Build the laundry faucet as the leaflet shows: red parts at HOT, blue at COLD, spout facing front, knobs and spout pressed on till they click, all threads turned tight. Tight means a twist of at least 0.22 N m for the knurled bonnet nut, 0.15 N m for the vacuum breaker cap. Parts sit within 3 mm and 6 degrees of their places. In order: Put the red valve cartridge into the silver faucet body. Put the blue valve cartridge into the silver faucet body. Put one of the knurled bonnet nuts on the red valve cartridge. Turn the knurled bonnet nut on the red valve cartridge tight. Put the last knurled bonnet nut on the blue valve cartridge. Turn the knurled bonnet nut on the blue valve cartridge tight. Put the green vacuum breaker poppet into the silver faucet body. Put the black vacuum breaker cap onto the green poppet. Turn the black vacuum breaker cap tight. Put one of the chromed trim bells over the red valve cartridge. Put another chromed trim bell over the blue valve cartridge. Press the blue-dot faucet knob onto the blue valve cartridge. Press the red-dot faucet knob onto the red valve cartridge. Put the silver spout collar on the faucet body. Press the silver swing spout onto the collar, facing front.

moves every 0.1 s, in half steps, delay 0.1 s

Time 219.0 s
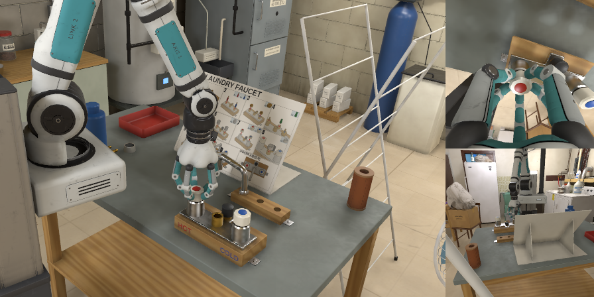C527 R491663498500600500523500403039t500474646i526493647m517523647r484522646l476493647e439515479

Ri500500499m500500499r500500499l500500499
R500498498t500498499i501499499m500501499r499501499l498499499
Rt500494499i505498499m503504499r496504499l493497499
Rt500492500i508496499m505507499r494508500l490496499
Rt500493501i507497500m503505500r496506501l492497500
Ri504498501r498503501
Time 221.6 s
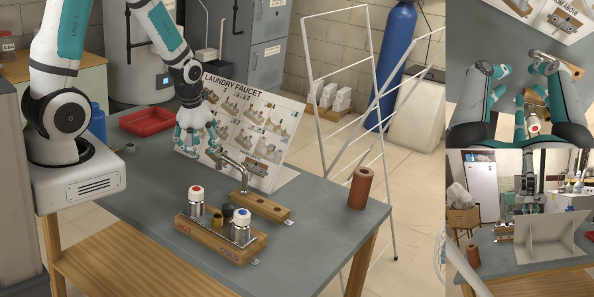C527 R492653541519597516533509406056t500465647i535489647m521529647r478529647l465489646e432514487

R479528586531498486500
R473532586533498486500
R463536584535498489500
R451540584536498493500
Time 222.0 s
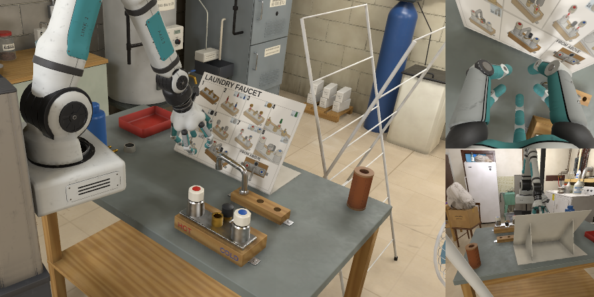C527 R488659563530588537537526411056t500465647i535489647m521529647r478529647l465489646e436517497

R442540578531498498500
R434534573524498505500
R426526565514498513500
R419518559500498518500
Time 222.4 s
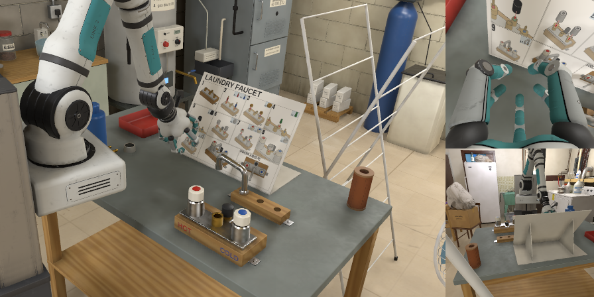C527 R478666580532578554538541417056t500465647i535489647m521529647r478529647l465489646e438524512

R414510552488496520500
R414502544477496522500
R417498536471494521500
R424496534470494518500
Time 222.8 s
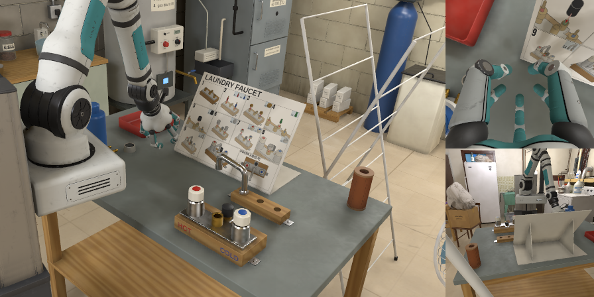C527 R458670594518585549533542416056t500465647i535489647m521529647r478529647l465489646e431526518

R429496531468496516500
R429496529467498512500
R432496525465498509500
R436500522465496509500
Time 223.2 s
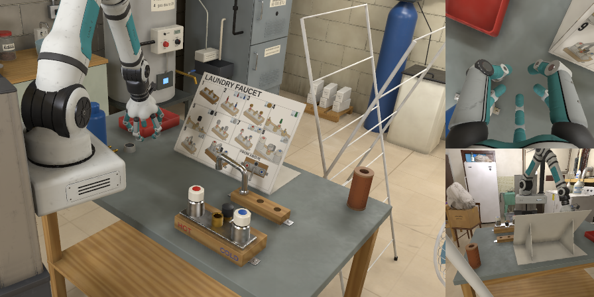C527 R442670601506596528532525408056t500465647i535489647m521529647r478529647l465489646e426528523

R445508522468498508500
R456516518470500506500
R474528509479500504500
R490536500
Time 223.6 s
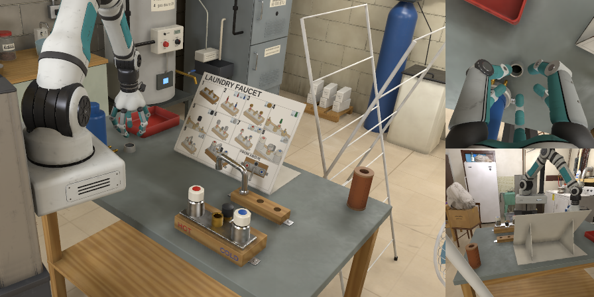C527 R429672605501600504532503405056t500465647i535489647m521529647r478529647l465489646e422536532

R498524498
R501508496
hold
hold
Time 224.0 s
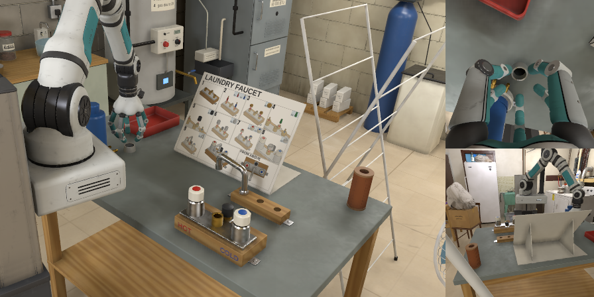C527 R428678606500600500532500405056t500465647i535489647m521529647r478529647l465489646e422540536

hold
hold
hold
R501496496
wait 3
R498512500
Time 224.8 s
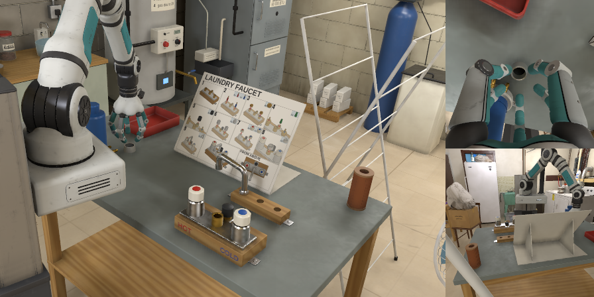C527 R428678605500600500532500405056t500465647i535489647m521529647r478529647l465489646e422540536

R498526500
R498534500
R498532498
R498526498
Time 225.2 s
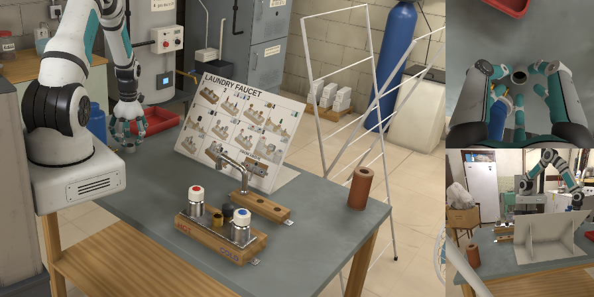C527 R428683606500600500532500405056t500465647i535489647m521529647r478529647l465489646e422543539

R500520498
R500510498
hold
hold
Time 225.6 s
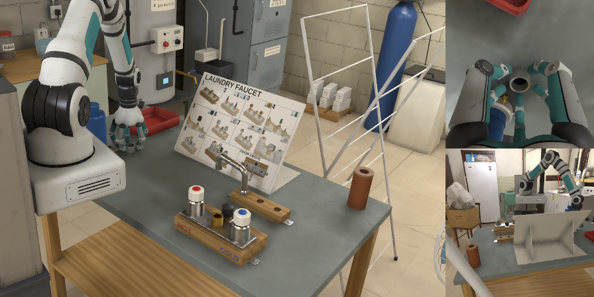C527 R428687606500600500532500405056t500465647i535489647m521529647r478529647l465489646e422546541

Rt500502500i498500500m498498500r501499500l501500500
Rt500505500i495501500m496495500r503496500l504501500
hold
Rt500505500i495502500m497495499r503496500l504501500
Rt500505500i495502500m497495499r503496500l504501500
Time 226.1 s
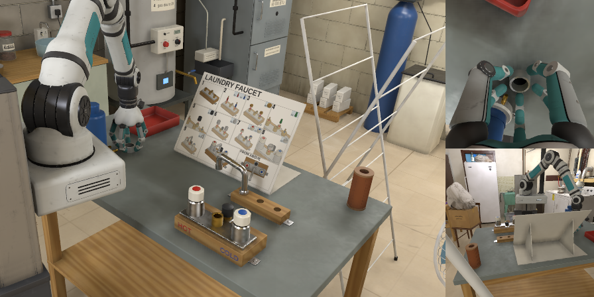C527 R428687606500600500532500405048t500469647i531490647m518526647r480527647l468490646e422546541

Rt500505500i495502500m497495500r503496500l504501500
Rt500505500i495502500m497496500r503496500l504501500
Rt500505500i495502500m497496500r503496500l504502500
Rt500499500i495502500m500500499r503496500l504502500
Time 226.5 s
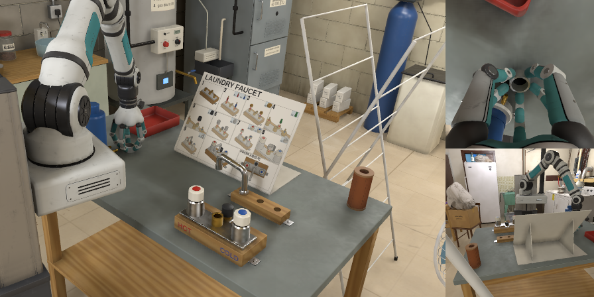C527 R428687606500600500532500405038t500474647i526492647m516521647r484522647l472491646e422546541

Rt500499499i499500499r501499499l504502500
Rt500499499m500500499r500500499l504501500
Rt500504499i494502498m497496499r503496498l503501499
Rt500507498i490503496m495493497r506493497l506502497
Rt500506498i492503497r505494497l505501497
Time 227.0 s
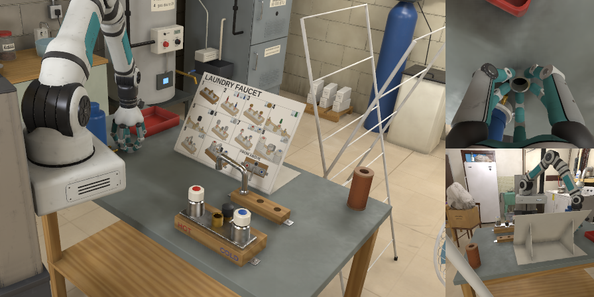C527 R428687606500600500532500405036t500474646i525492647m515521647r485521647l476492647e422546541

Rm496495498
hold
R500496498
R500480498
R501464496502500498500
R503462495511498498500
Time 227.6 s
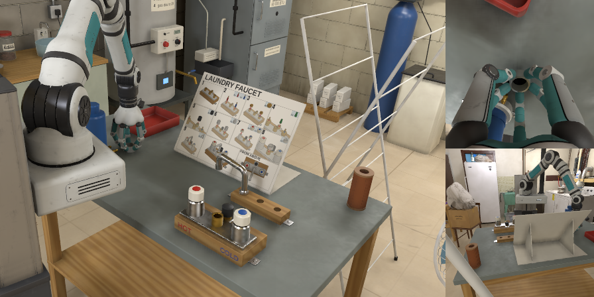C527 R428686606500600500532500405035t500475646i524492647m515521647r485521647l476492646e422545540

R508466491521496498500
R519474485527496497500t500505498i491502496m496493497r505493497l505502498
R529480479532496494500t500506498i490503496m495492496l506502498
R540484473534498493500r506492496
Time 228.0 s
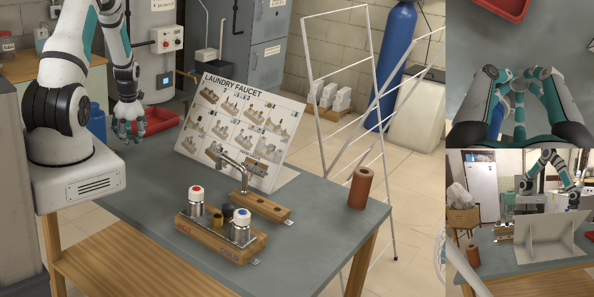C527 R429680605501599511534510406035t500475646i524492647m515521647r485521647l476492646e422537533

R546484473532500492500
R541488478524502495500l506503497
R528492483517502497500
R521494486513502496500
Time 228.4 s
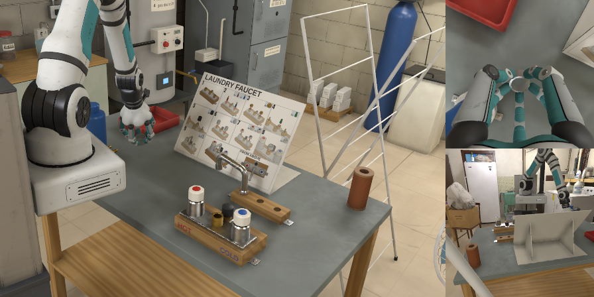C527 R439676601507593535536530412034t500475647i524492647m514520647r485520647l476492646e425531526

R524492484511502494500
R527492485511502494500
R537492479516504493500
R555488470523506488500
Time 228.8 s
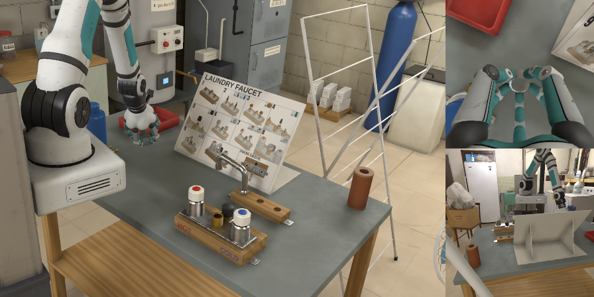C527 R444675598510590543536538414034t500475647i524492647m514520647r485520647l476492646e427529524

R573484462529508485500
R584482460530510484500
R586480460528512481500
R587476462524514480500
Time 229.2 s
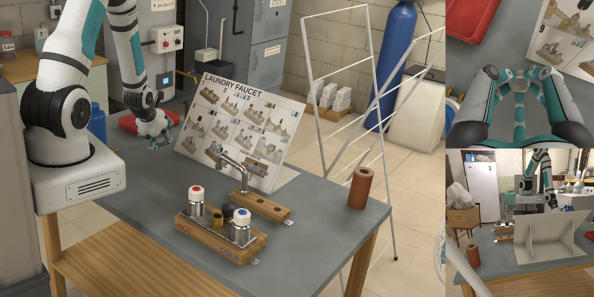C527 R459672592521578559535550421034t500475647i524492647m514520647r485520647l476492646e433528520

R589472463520514480500
R591468463516514481500
R589464463511514484500
R585460462505514485500l506502498
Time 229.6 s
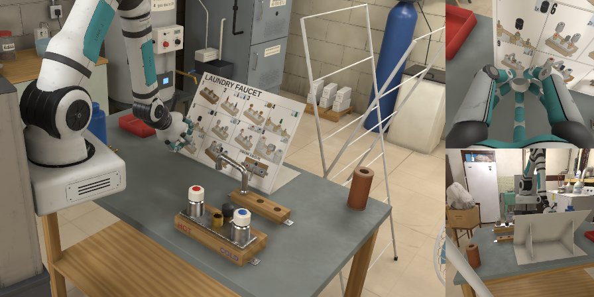C527 R479666584538564567536557426034t500475647i524492647m514520647r485520647l476492646e441528517

R582456457496514487500
R577452452489512494500
R568448444484512501500
R560448435476512505500
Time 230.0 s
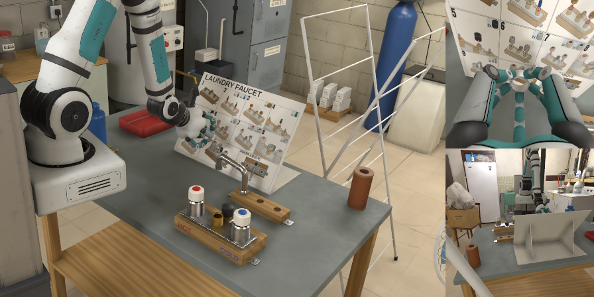C527 R497657575549561562533553422034t500475647i524492647m514520647r485520647l476492647e444523507

R549452426471510511500
R538458420471508515500
R529466414470508516500
R520476408472508519500
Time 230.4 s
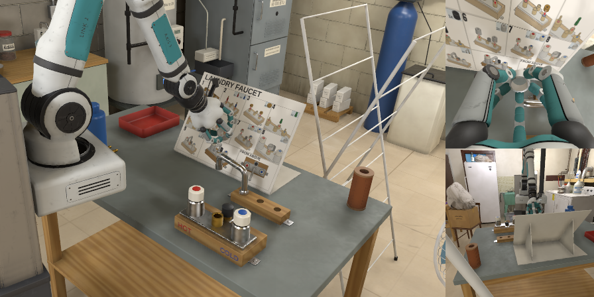C527 R508647559548575545524539411034t500475647i524492647m514520647r485520647l476492647e437516491

R513486405473508521500
R510494400475508522500
R506502397478510520500
R502508400480510518500
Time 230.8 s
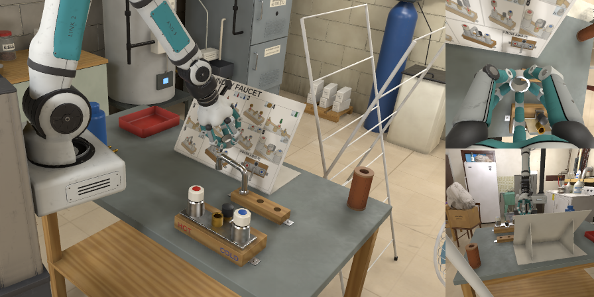C527 R511644539537589527514523404034t500475647i524492647m514520647r485520647l476492647e432513482

R495514401482510519500
R493516401484510519500
R493520403486510518500
R493524405488510518500
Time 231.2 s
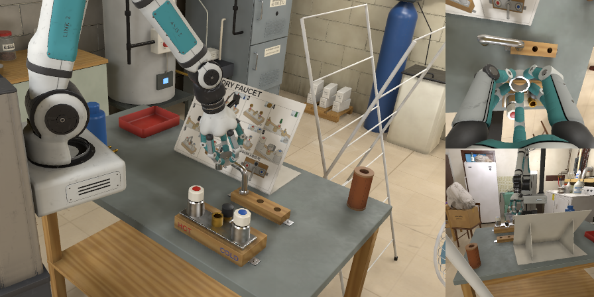C527 R510647517526596513504512401034t500475647i524492647m514520647r485520647l476492647e431513479

R490528406488512520500
R490530406490512520500t499507497
R489536414490508520500
R490542427492504521500
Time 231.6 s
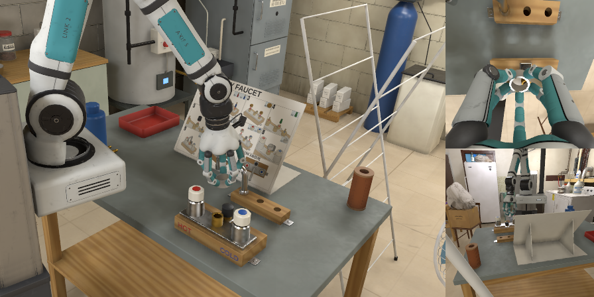C527 R508653497513599505495505400034t500475647i524492647m514520647r485520647l476492647e436514477

R494546450494502519500
R497544475
R497532493
R498514500
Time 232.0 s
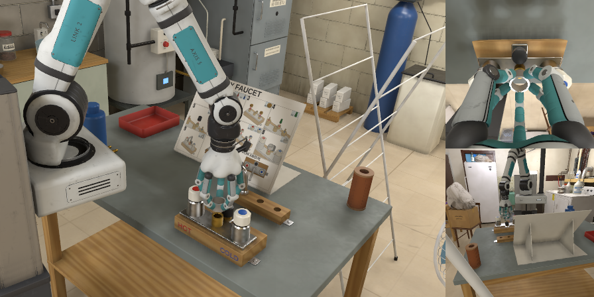C527 R506663485500600501493501400034t500475647i524492647m514520647r485520647l476492647e448517476

R498502500
hold
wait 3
R498500500
hold
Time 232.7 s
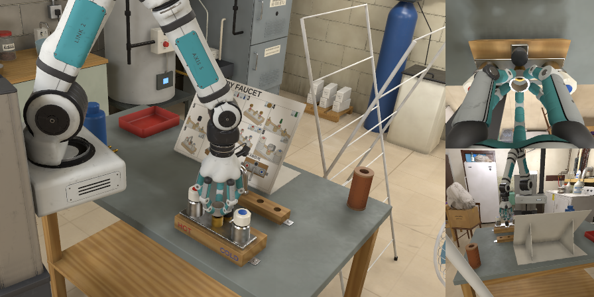C527 R506665485500600500493500400034t500475647i524492647m514520647r485520647l476492647e449518476

hold
hold
R500512500500498500500
R500526500500496502500
R500532500
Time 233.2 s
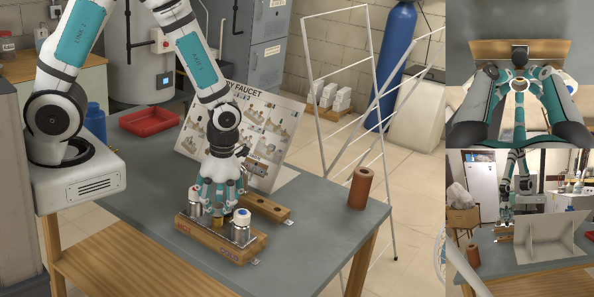C527 R506665486501600500493500400034t500475647i524492647m514520647r485520647l476492647e450518477

R500532498
R498526500
R500518500
R500518500500500500500t500506498l507500497
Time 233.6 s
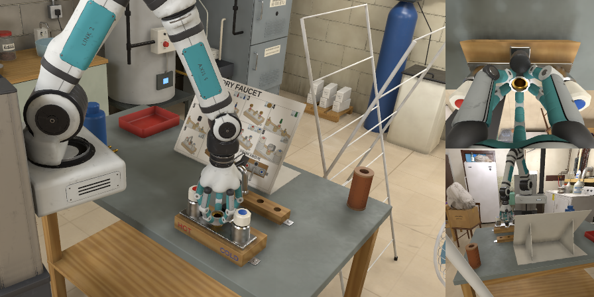C527 R506672485500600500494500400034t500475647i524492647m513521646r485520647l476494647e456521478

hold
hold
hold
R500498500500500500500
